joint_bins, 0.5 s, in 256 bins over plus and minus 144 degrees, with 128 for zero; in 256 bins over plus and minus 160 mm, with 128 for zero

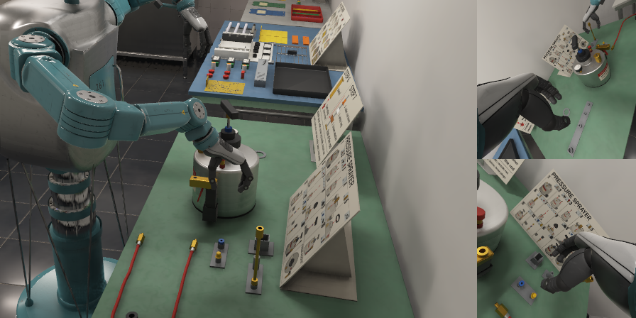R joints 92 52 -103 113 45 -58 69, 517 -210 207, -1 0 -100, 99 13 -1, 53, tips 15 13 125, 24 81 126, 6 79 126. L joints 123 102 -94 138 98 -72 8, 335 337 384, 0 0 -100, -87 50 0, 39, tips 15 -20 124, 23 -74 126, 6 -74 125. Torso joints 322. Base. Camera 604 -1276 868, -5 88 -48, 99 10 6

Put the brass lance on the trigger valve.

133 132 126 109 153 142 91 86 128 133 128 128 121 128 128 124 128 128 128 128 128 128 128 128 105 128 128 128 128 128 128 128 128 128 129 128 128 128
